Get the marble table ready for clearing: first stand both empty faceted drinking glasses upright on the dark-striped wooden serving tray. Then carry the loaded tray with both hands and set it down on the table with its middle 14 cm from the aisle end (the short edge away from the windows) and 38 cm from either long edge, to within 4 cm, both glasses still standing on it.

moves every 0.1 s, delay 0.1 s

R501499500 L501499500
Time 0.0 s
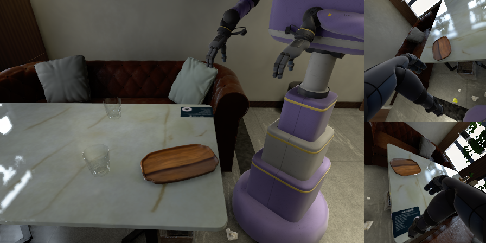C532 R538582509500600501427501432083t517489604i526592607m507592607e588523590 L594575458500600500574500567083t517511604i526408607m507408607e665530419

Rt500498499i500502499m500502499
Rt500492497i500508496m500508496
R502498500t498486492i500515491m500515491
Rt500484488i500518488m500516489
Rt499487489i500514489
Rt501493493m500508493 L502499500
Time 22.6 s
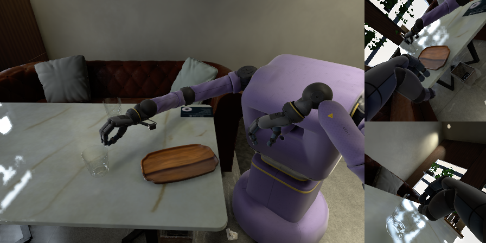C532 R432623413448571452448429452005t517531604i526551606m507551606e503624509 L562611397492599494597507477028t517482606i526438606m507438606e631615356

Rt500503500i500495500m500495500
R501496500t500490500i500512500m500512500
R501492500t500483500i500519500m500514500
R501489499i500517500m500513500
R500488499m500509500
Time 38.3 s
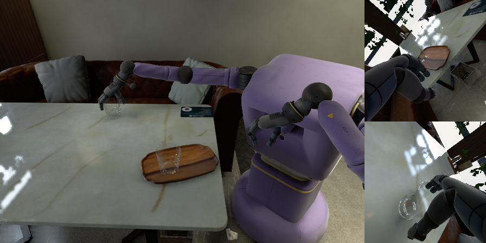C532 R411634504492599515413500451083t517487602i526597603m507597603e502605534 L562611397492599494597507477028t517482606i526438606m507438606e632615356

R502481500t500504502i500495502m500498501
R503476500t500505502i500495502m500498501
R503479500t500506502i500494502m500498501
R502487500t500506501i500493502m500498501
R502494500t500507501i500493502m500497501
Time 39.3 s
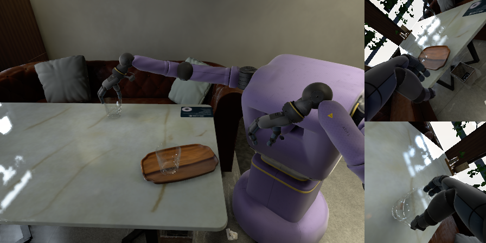C532 R411624504491599515413500451070t516500606i526586606m507586606e502600532 L562611397492599494597507477028t517482606i526438606m507438606e631615356

Rt501476489i500520491m500517493
Rt501478487i500517492m500516492
Rt499488492m500509495
Rt500495496
hold
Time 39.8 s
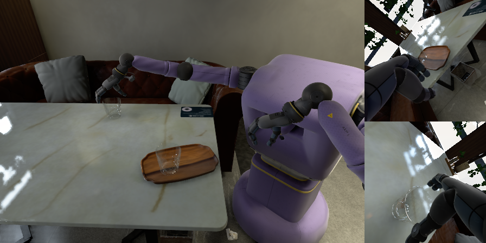C532 R411625504492599515413500451083t517474595i526607597m507607597e502600532 L562611397492599494597507477028t517482606i526438606m507438606e631615356

hold
hold
hold
hold
R502505499t500502501i500499500m500499500
R502513499t500503502i500496502m500497501
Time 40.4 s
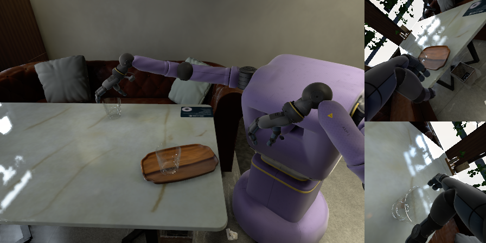C532 R411625504492599515413500451083t517473594i526607597m507607597e502600532 L562611397492599494597507477028t517482606i526438606m507438606e631615356

R503517500t500502501i500498501m500498501
R503514500t500503502i500496502m500498501
R502507501t500509505i500491503m500496502
R502501500t500515507i500487504m500494502
Rt500498499i500501500m500502500
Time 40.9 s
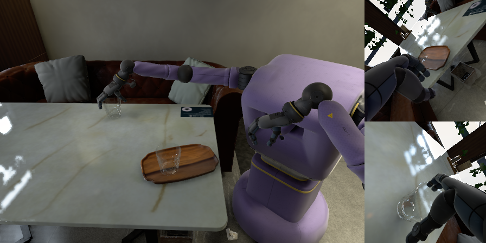C532 R411632504492599515413500451083t517479598i526601599m507601599e502604534 L562611397492599494597507477028t517482606i526438606m507438606e631615356

Rt500493496i500499503m500499503
Ri500493506m500493506
Ri500490506m500490506
Rt500498499i500488504m500496502
Rt500498499i500488502m500504498
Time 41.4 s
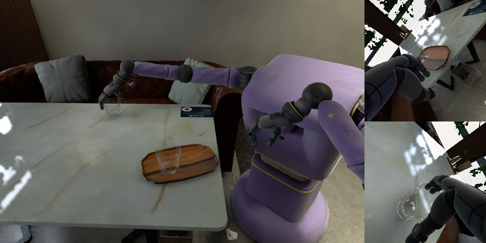C532 R411632504491599515413500451083t517475596i526594605m507594605e502604534 L562611397492599494597507477028t517482606i526438606m507438606e631615356

Ri500489501m500506497
Ri500492501
Ri500492501
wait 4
Rt500503502i500493502m500495502
Rt500512506i500485502m500490502
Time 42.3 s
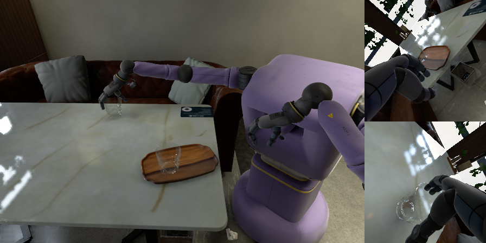C532 R411632504492599515413500451083t517474595i526591605m507591605e502604534 L562611397492599494597507477028t517482606i526438606m507438606e631615356

Rt501522509i500477501m500486502
Rt501524509i500477500m500488501
Rt500522507i500476498m500487500
Rt499521506i500475498m500486500
hold
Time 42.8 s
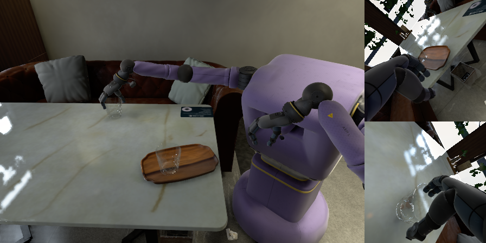C532 R411632504492599515413500451083t519486602i526584607m507584607e502604534 L562611397491599494597507477028t517482606i526438606m507438606e631615356

Rm500485500
hold
R502499500t498518504
R502492500
R501483500
R502476500t496517504i500473498m500484500
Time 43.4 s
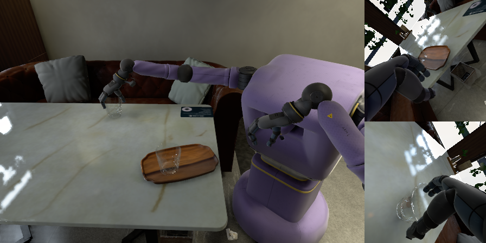C532 R411630504492599515413501451083t519486603i526585607m507585607e502603533 L562611397492599494597507477028t517482606i526438606m507438606e631615356

R503475500500500501500
R503484499
Rt496517503
hold
Rt496516503
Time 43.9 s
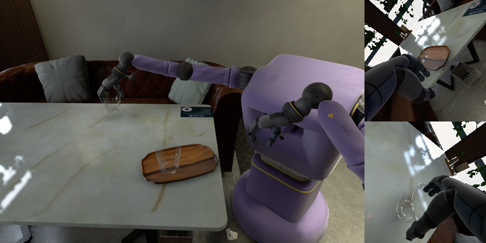C532 R411623504492598515413500451083t518486603i526586607m507586607e502599531 L562611397492599494597507477028t517482606i526438606m507438606e631615356

R504497499
R509496494500497500500t495513502i500470497
R517495488500493500500
R527493479500488500500
R534492473500484500500t494512502m500481500
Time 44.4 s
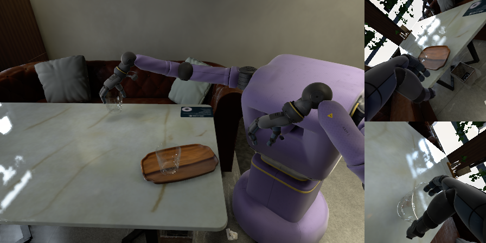C532 R416623500490598515417500445083t518487603i526587606m507587606e502601534 L562611397492599494597507477028t517482606i526438606m507438606e631615356

R538492469500483500500e504505514
R539492468500482500500e504503511
R539493468499481500500e502502507
R539495468499482500500
R539496468500482499500
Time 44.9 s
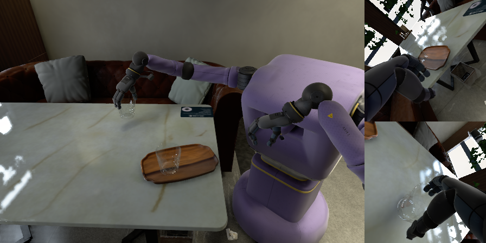C532 R436620483485598510440500420083t518486603i526587606m507587606e505604543 L562611397492599494597507477028t517482606i526438606m507438606e631615356

R539497468500481499500i500469498
R539498468500481500500
R539499468500482500500
R538499468500482500500
R538500468500482500500e496501487
